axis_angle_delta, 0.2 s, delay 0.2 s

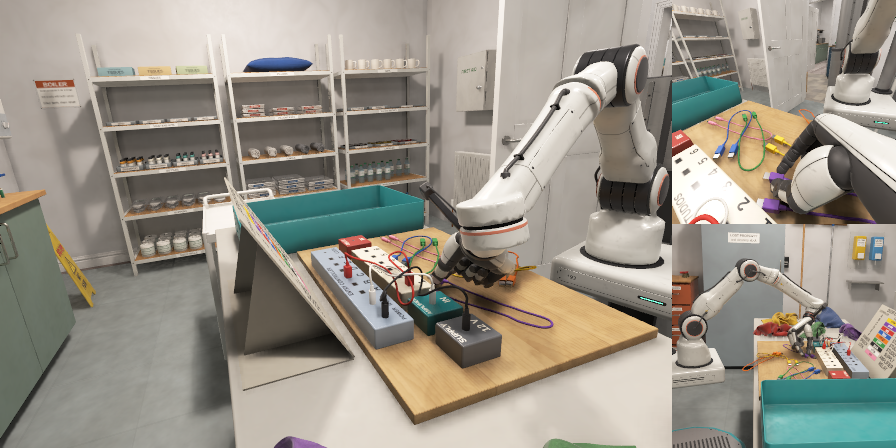R 559 -153 48, 2 -61 -79, -100 -7 3, 0, tips 22 52 176, 23 81 178, 9 62 98, -14 57 87, -30 57 78. Base. Camera 1134 312 388, -53 -80 -29, -82 57 -6

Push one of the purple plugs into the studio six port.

position: 0.0 -0.1 2.1; rotation: -0.75 0.41 -0.52 0.1; thumb: 0.0 0.7 -0.2; index: 0.1 -0.7 -0.2; middle: 0.0 0.0 -0.6; ring: -0.1 0.2 -0.6; little: 0.0 0.2 -0.5
base: 0.0 0.0 0.0
